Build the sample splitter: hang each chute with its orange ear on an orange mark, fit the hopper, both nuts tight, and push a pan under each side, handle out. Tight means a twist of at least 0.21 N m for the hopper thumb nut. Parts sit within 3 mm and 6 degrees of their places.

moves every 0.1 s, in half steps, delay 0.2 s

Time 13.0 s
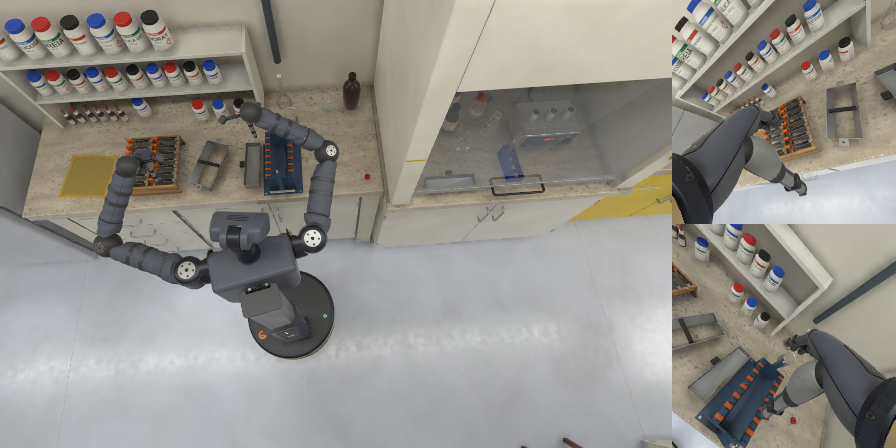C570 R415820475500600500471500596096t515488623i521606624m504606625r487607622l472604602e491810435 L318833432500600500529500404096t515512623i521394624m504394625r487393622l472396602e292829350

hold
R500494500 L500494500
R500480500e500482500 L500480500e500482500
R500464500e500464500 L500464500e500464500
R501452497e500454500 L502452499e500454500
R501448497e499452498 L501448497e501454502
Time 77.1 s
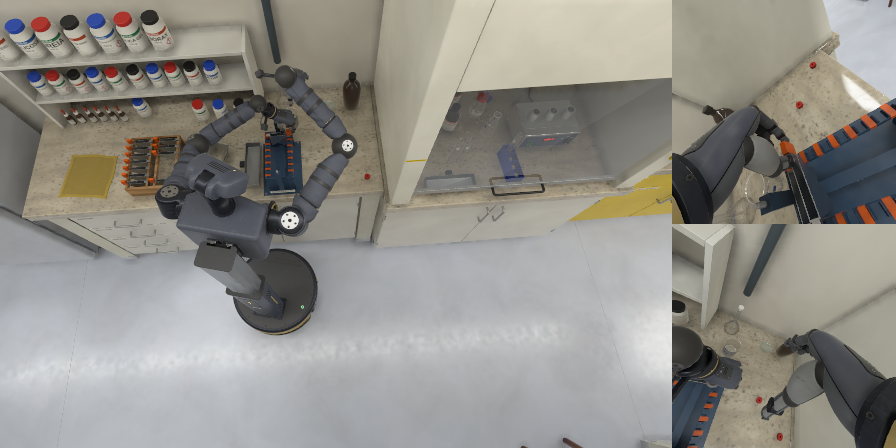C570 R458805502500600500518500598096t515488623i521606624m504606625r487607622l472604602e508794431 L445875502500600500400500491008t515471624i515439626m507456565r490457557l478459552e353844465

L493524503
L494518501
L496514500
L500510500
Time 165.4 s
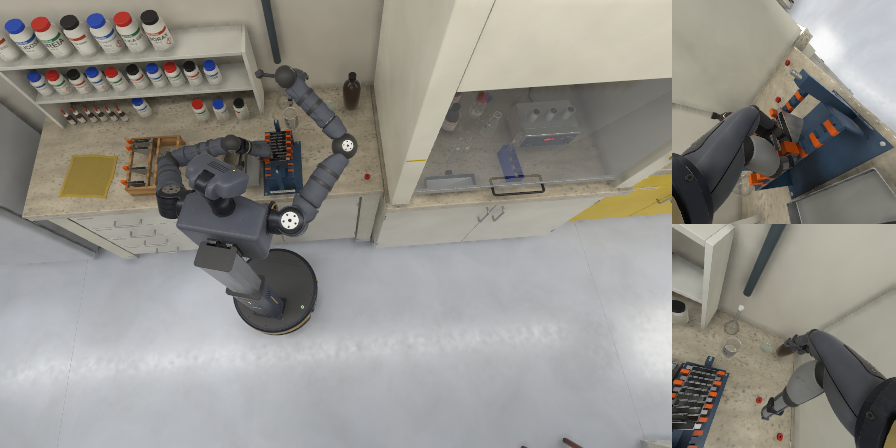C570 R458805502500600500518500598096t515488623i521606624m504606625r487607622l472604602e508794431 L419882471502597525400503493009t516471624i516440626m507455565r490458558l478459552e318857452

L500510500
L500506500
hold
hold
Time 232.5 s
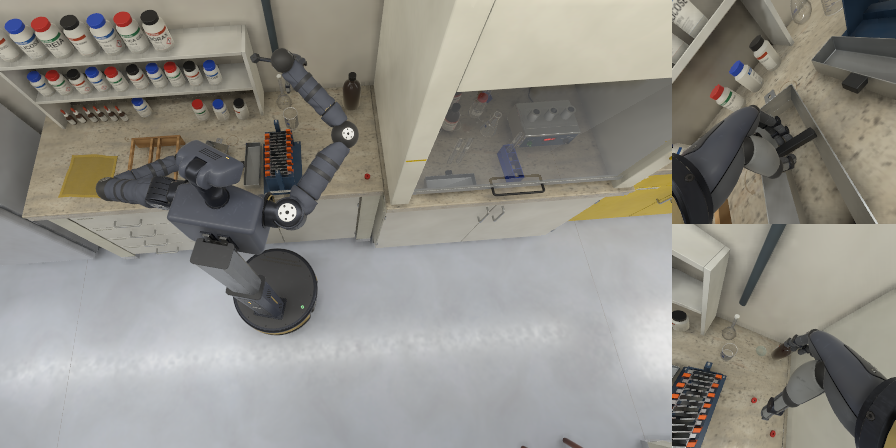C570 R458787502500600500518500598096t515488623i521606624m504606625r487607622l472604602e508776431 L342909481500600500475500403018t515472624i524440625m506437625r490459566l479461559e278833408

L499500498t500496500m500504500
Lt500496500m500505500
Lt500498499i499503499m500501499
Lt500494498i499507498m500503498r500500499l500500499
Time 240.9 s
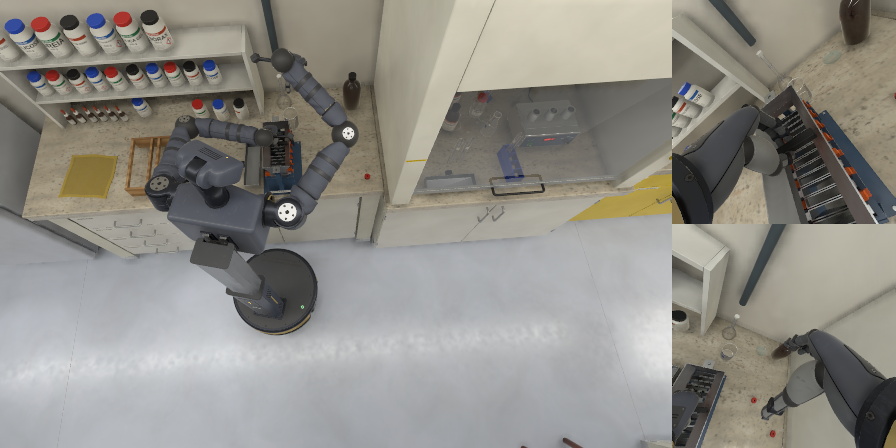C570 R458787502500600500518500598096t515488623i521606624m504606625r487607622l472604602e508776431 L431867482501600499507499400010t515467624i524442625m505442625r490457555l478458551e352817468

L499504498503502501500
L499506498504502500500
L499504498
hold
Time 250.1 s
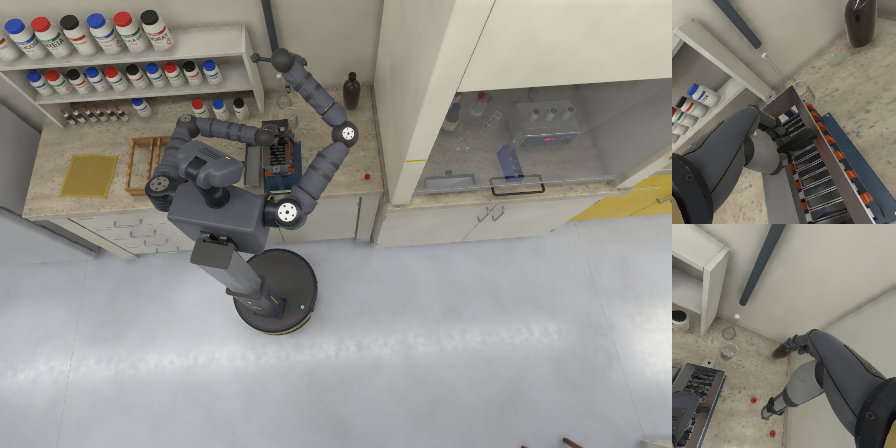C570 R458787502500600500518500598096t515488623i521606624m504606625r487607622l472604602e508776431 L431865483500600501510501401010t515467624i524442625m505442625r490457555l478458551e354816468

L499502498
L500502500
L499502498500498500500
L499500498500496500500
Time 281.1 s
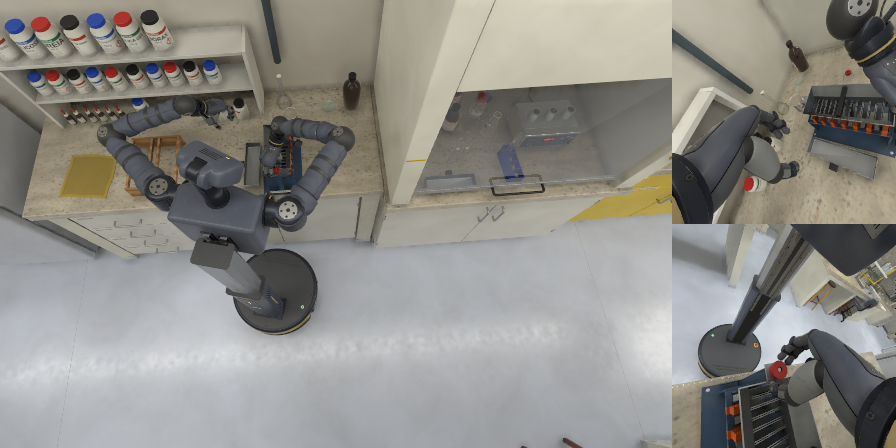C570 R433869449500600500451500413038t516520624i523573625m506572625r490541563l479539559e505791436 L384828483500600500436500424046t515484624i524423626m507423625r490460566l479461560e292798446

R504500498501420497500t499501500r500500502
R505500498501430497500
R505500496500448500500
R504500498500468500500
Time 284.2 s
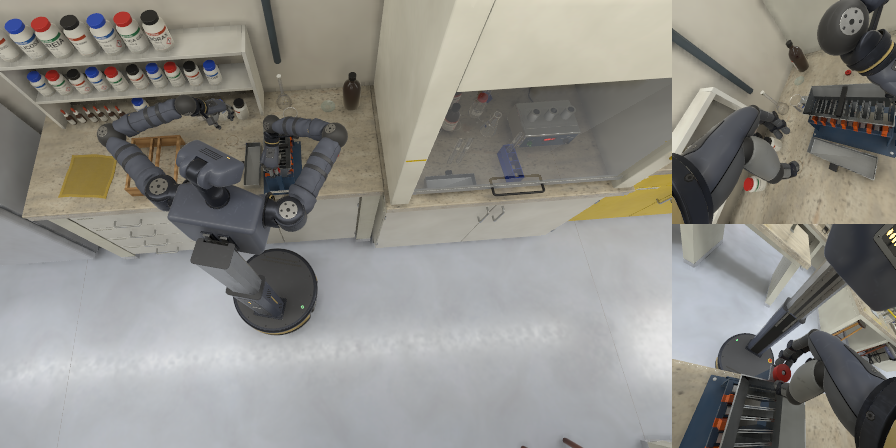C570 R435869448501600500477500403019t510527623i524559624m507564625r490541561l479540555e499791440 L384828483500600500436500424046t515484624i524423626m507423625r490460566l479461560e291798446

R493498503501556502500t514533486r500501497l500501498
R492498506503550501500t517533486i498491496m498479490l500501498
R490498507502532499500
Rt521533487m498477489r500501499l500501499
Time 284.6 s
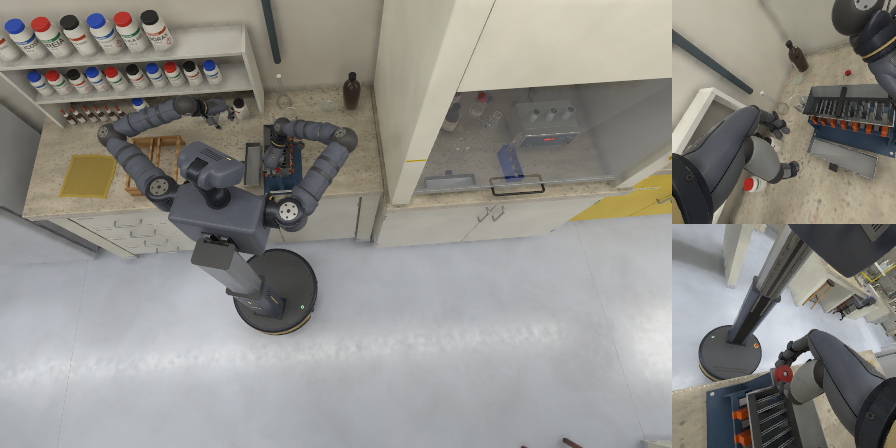C570 R435869447500600499444500417018t505528623i523556624m507565625r490541558l478541553e507790435 L385828483500600500436500424046t515484624i524423626m507423625r490460566l479461560e292798446

hold
hold
Rt522532486i497490496m502478489r500501499
hold
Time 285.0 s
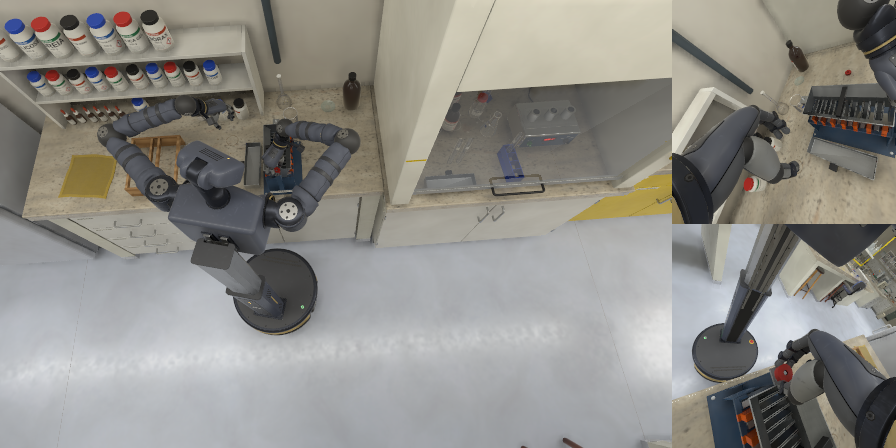C570 R435869447501600499434500425017t505529623i524557624m503565625r490542557l478542551e510790433 L384828483500600500436500423046t515484624i524423626m507423625r490460566l479461560e292798446

hold
hold
R501498497500502500500t514526491i497488495m495482491
R502498495t503509498i500494498m497494498
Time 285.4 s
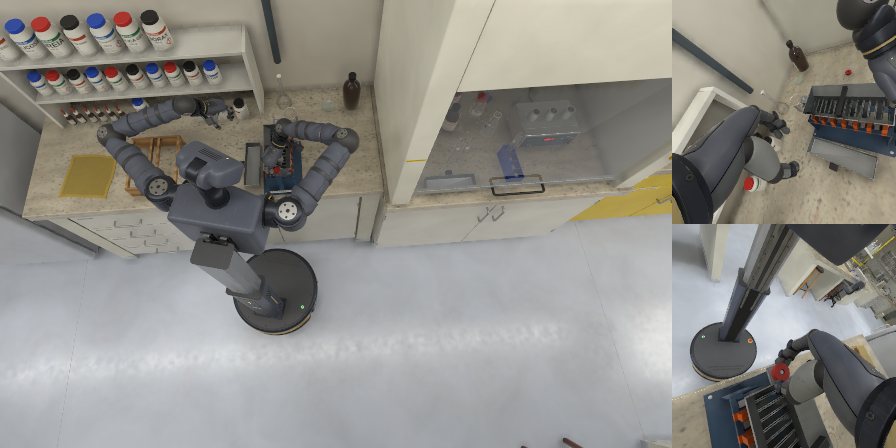C570 R434869448501600500433500425020t510528623i524561625m511564625r490543556l478542551e509790433 L384828483500600500436500423046t515484624i524423626m507423625r490460566l479461560e291798445

R504496494t497500500i501499500m499502501
R502494495t498499500i501501500m501504501
R502488495t500498500i500502500m501504500
R502482499500502500500t501497499i500504499m501505499
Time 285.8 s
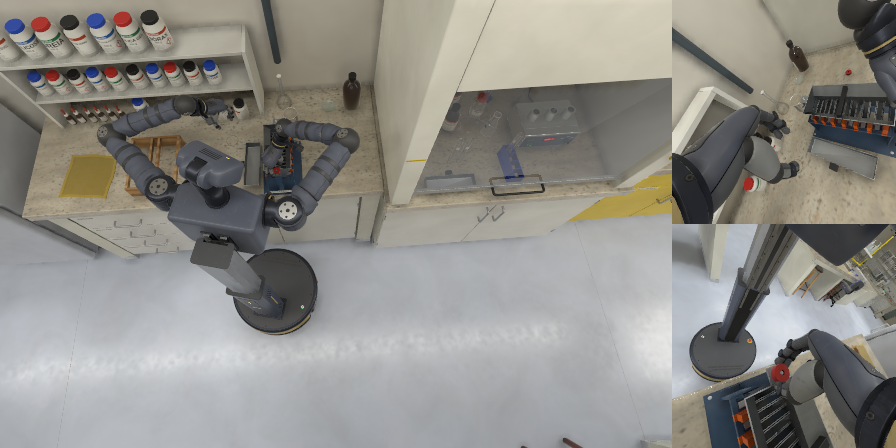C570 R434868448500600500433500426023t508525624i525562625m510565626r490543556l478542551e510789433 L384828483500600500436500423046t515484624i524423626m507423625r490460566l479461560e291798445

R510470507500506500500t504491500i500513500m499511499r500498504l501498502
R520462515500514500500t505492501i499512501m497509500r500499504l500499503
R537474529500528500500t505496501m497505500r500500505l500498506
R555490543500542500500i499503500m498501500r500499505
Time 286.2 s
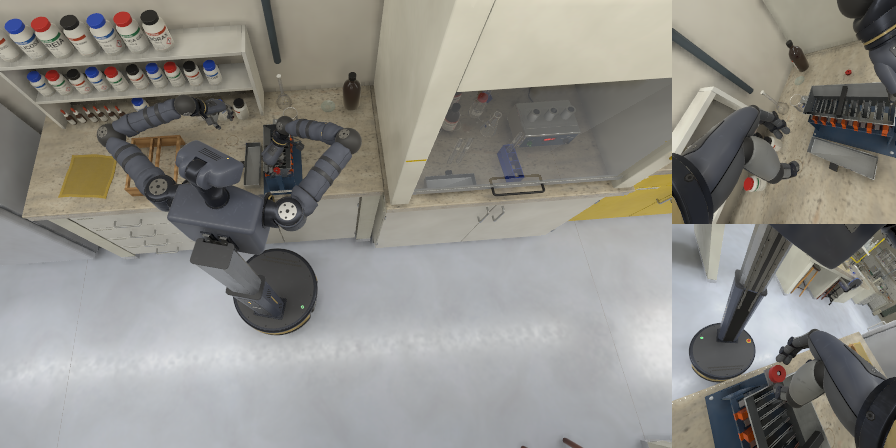C570 R435864449500600500430500428039t511519624i525571625m510574625r490541558l478540552e511787432 L384828483500600500436500424046t515484624i524423626m507423625r490460566l479461560e292798446

R571500555500554500500m499500500r500499505l500500503
R581500562500560500500m499500500r500499503l501500502
R585500565501562502500r500500502
R585500565502564499500
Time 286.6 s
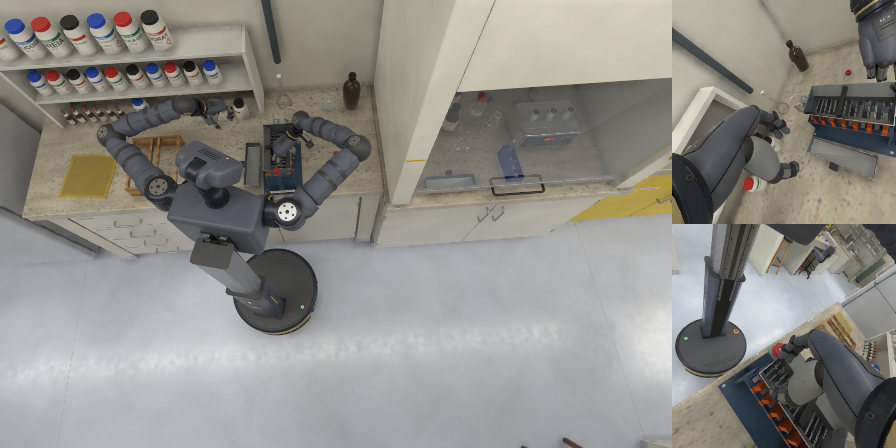C570 R447861458500600500411500455044t514517624i524576625m507577625r490541564l478540558e520786424 L384828483500600500436500424046t515484624i524423626m507423625r490460566l479461560e292798446

R583504566502564499500l500500501
R583512566500564500500
R583530566500564500500
R583548566502562499500
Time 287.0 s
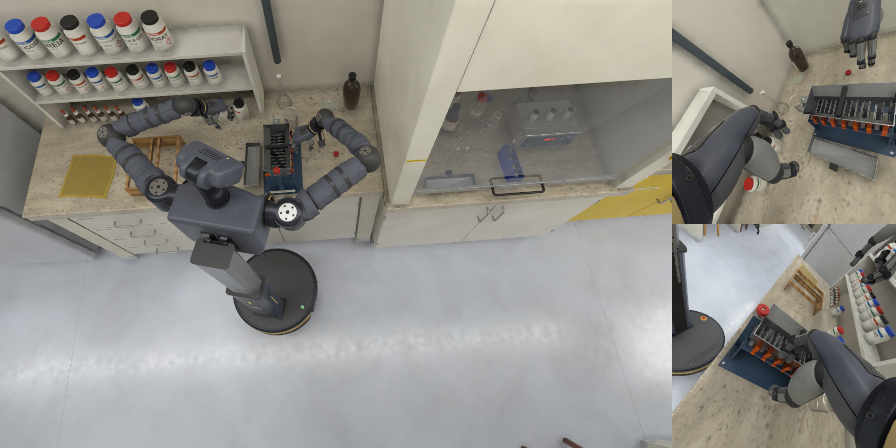C570 R465862473500600500400500501044t514517624i524576625m506577625r490541566l479539559e528787414 L384828483500600500436500423046t515484624i524423626m507423625r490460566l479461560e292798446

R578568559502558499500
R569584554502552499500
R560596550502546499500
R554602546502542499500
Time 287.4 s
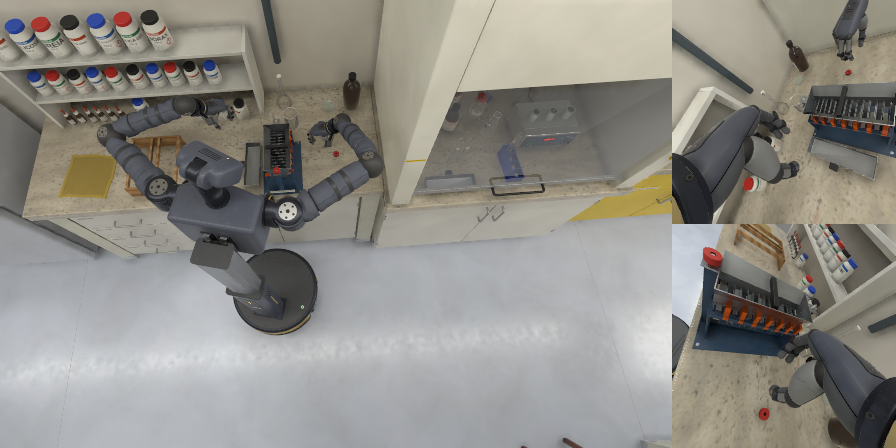C570 R482873486499600500410499544044t514517624i524576625m506577625r490541566l479539559e531792411 L384828483500600500436500423046t515484624i524423626m507423625r490460566l479461560e292798446

R550602541502540499500
R546598538500538500500
R539584533502532499500
R530568526502524499500
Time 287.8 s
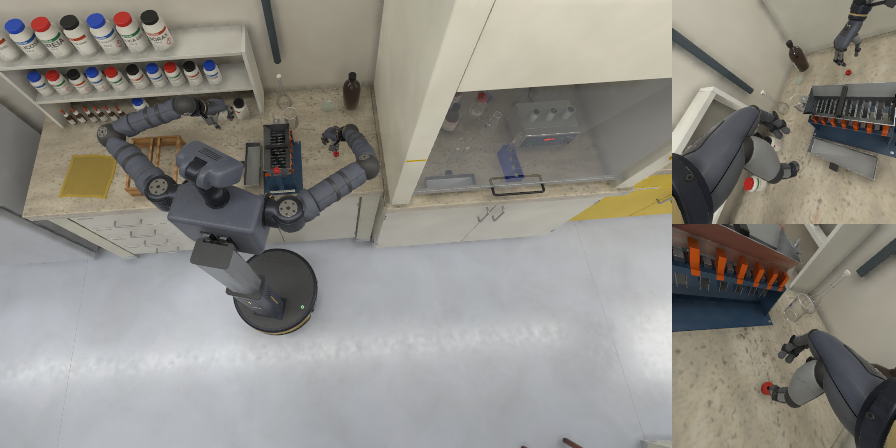C570 R493892495499600500426499567044t514517624i524576625m506577625r490541566l479539559e528803415 L384828483500600500436500423046t515484624i524423626m507423625r490460566l479461560e292798446

R516548517502514499500
R505530506502506499500
R499514503
hold
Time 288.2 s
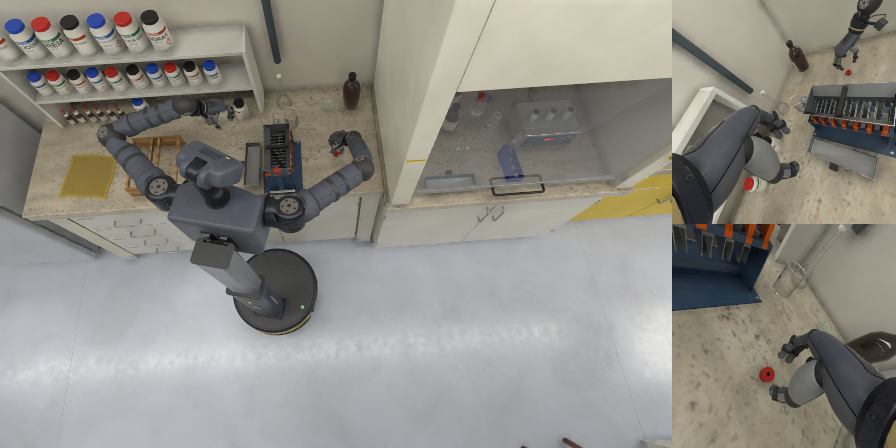C570 R500907500499600500440499580044t514517624i524576625m506577625r490541566l479539559e524813418 L384828483500600500436500423046t515484624i524423626m507423625r490460566l479461560e292798446

hold
hold
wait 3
R499506498t501505500i500495500m500495500
R500514500497500499500
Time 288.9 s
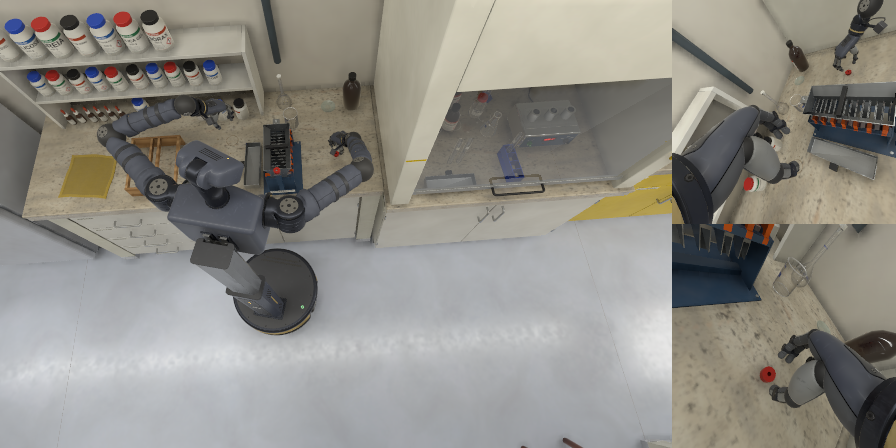C570 R500909501500600501440499580044t514517624i524576625m506577625r490541566l479539559e524814419 L384828483500600500436500423046t515484624i524423626m507423625r490460566l479461560e292798446

R498526501t500505500i500495500m500495500
R496532502t500504500i500495500m500495500
R496538500t500504500i500495500m500495500
R496534502t500504500i500495500m500495500
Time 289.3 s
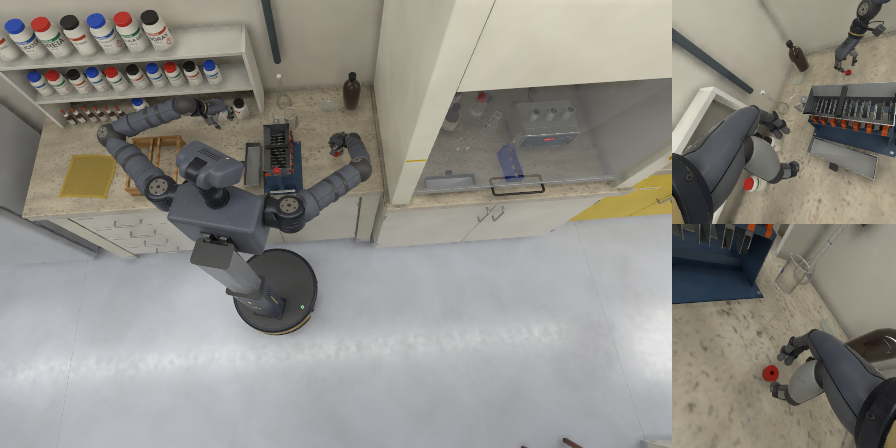C570 R500912501500600500440500580034t515522624i524571625m506571625r490541566l479539559e523816420 L384828483500600500436500423046t515484624i524423626m507423625r490460566l479461560e292798446

R498528501t500504500i500495500m500495500
R498518501t500504500i500498500m500495500
R499512498t500499500i500501500m500498500
Rt501505499i499497499m500499499
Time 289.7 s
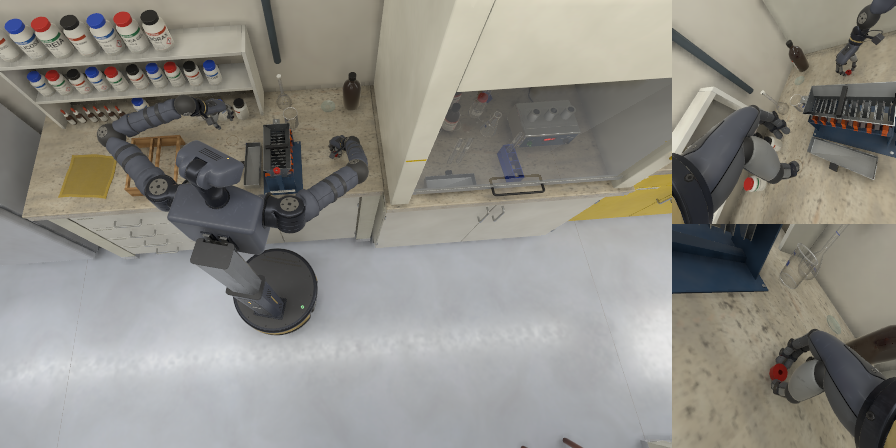C570 R499919501500600500440500580024t515526625i524565626m506565625r490541566l479539559e520822421 L384828483500600500436500423046t515484624i524423626m507423625r490460566l479461560e292798446

Rt501511497i499494498m500497498r500500497l500500498
Rl501500497
Rm500496499r500500497
Rr500500497l501501497
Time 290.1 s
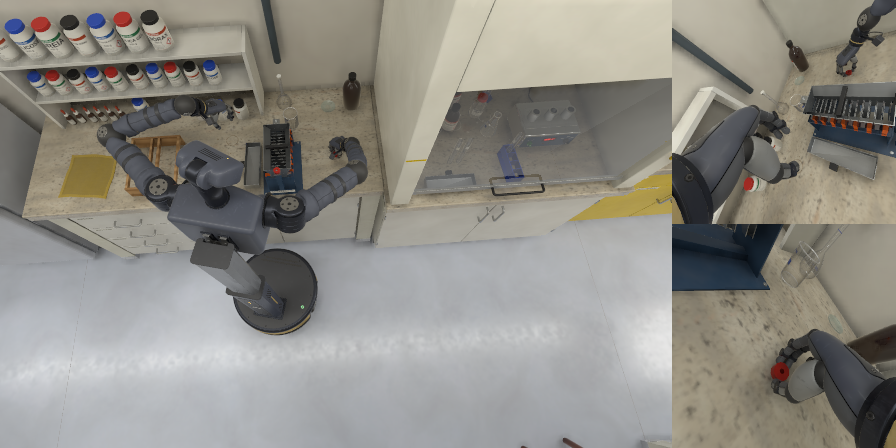C570 R499920501500600500440500580022t515527624i524565625m506564625r490541564l478539558e519824421 L384828483500600500436500423046t515484624i524423626m507423625r490460566l479461560e292798446

R500496500t501510498i499494499
R498488501r499500497l500500498
R496476502500498500500r499500497l500500498
R485458505t501511497i499493498m500495498l500500498
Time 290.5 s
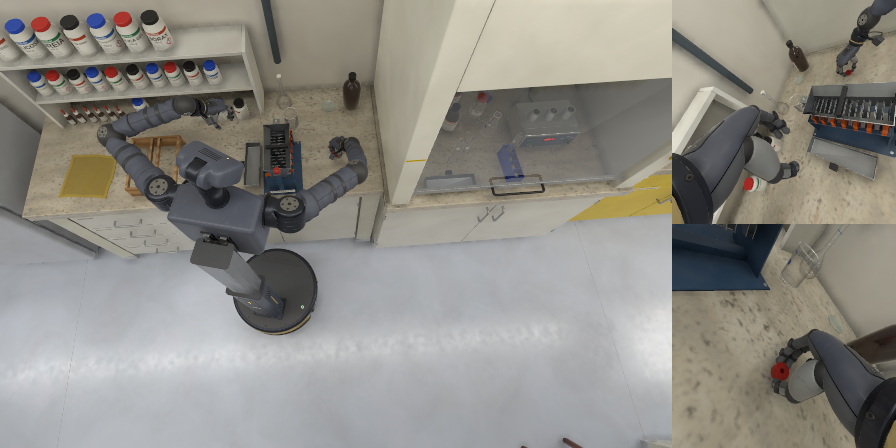C570 R499919501500600500440500580022t515527624i524565625m506564625r491541561l479540555e519823421 L384828483500600500436500423046t515484624i524423626m507423625r490460566l479461560e292798446

R469440505500498500500r500501498l500501498
R454418510500496500500r500501498l500501498
R444402512t501512497
R438394513497496499500t502513497r500501499l500501499
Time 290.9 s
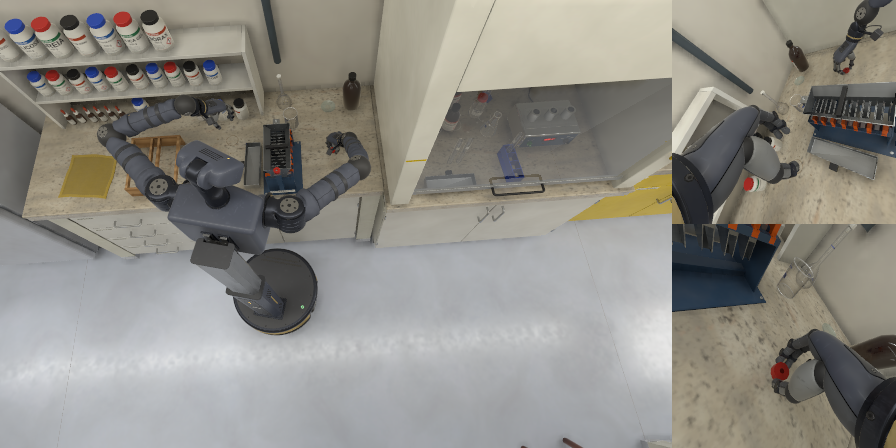C570 R495909502500600500439500579022t515527624i524564625m507564625r490541558l478541552e521816421 L384828483500600500436500423046t515484624i524423626m507423625r490460566l479461560e292798446

R436392514498494501500i499493498m499495498
R436392514500494500500r500502499
R438392513500494500500
R438390513i498492498
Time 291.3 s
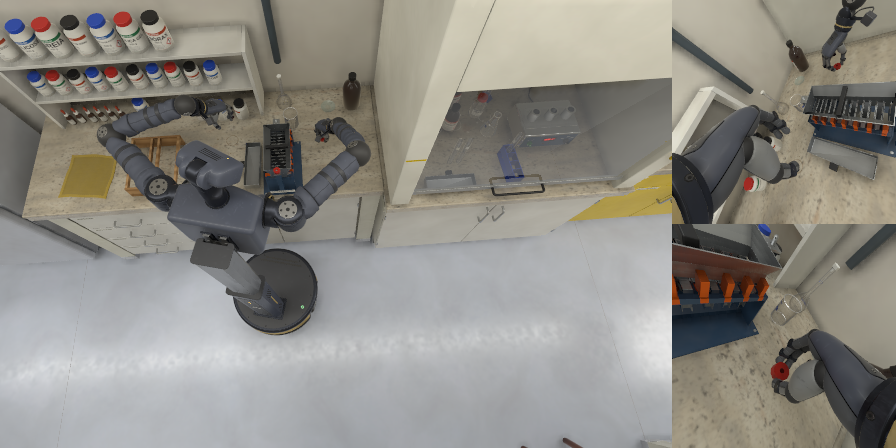C570 R482887505500600500436500577021t515528624i524564625m506564625r490542556l478542551e520797425 L384828483500600500436500423046t515484624i524423626m507423625r490460566l479461560e292798446

R436392514500496500500
R437394516500494500500
R440400514
R450412512498496501500
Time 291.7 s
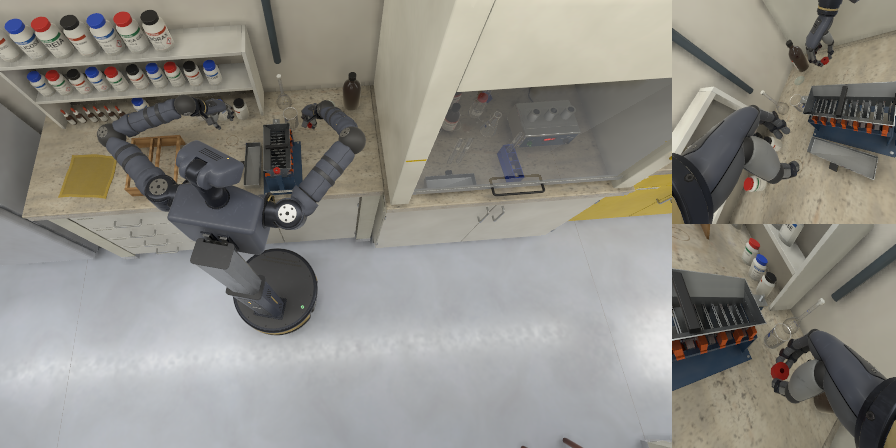C570 R468864508501600500434500575021t515528624i524565626m506563625r490543556l478542551e514779427 L384828483500600500436500423046t515484624i524423626m507423625r490460566l479461560e292798446

R459430508
R474452505500498500500
R485470505
hold
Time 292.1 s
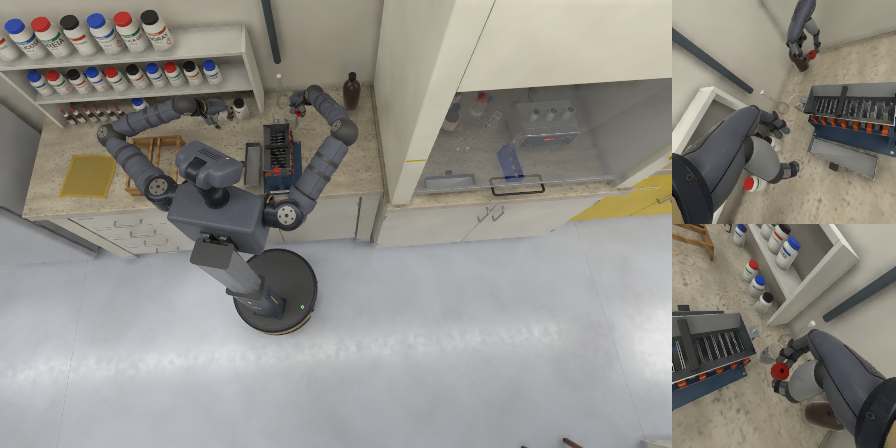C570 R458847510500600499432501573021t515528624i524565626m506563625r490543556l478542551e508768428 L384828483500600500436500424046t515484624i524423626m507423625r490460566l479461560e292798446

R498496501
hold
hold
R494504501500494500500
R484506503500486500500
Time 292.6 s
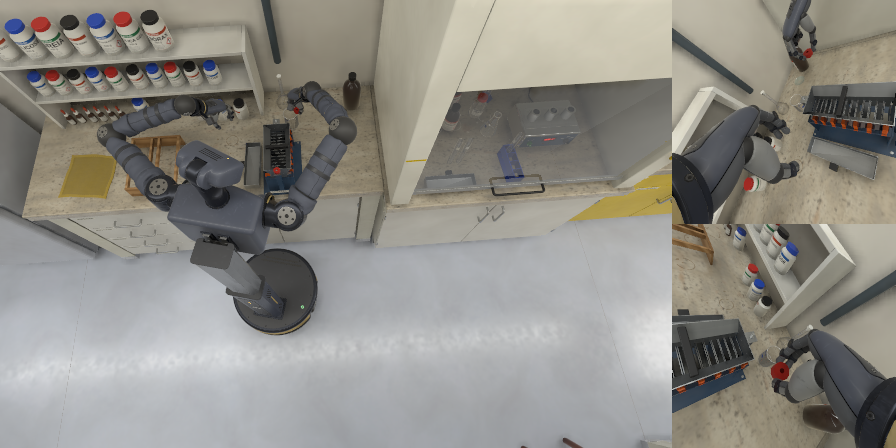C570 R457844510501600500432501573021t515528624i524565626m506563625r490543556l478542551e506766428 L384828483500600500436500424046t515484624i524423626m507423625r490460566l479461560e292798446

R469510505500476500500
R454514510501464502500
R438522513501452502500
R426526516500444500500
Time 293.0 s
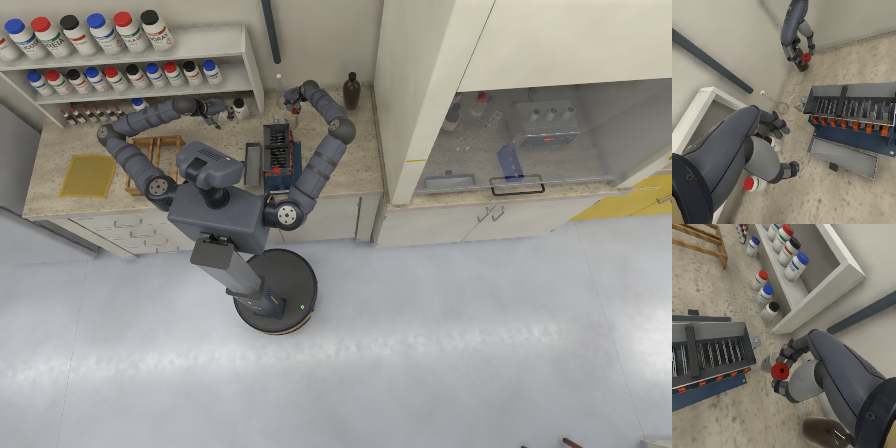C570 R452845511501600500422501563021t515528624i524565626m506563625r490543556l478542551e505770430 L384828483500600500436500423046t515484624i524423626m507423625r490460566l479461560e292798446

R424526517500440500500
R428522515501444502500
R440518512501454502500t501513497
R455516507500466500500
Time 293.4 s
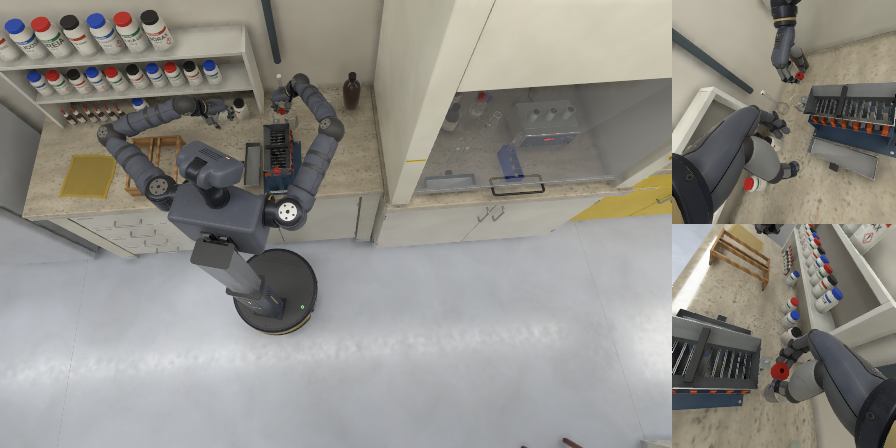C570 R437851514500600500404500527021t515528624i524565626m506563625r490543556l478542551e496783440 L384828483500600500436500423046t515484624i524423626m507423625r490460566l479461560e292798446

R475516503500480500500
R489516501500490500500
hold
R503504501
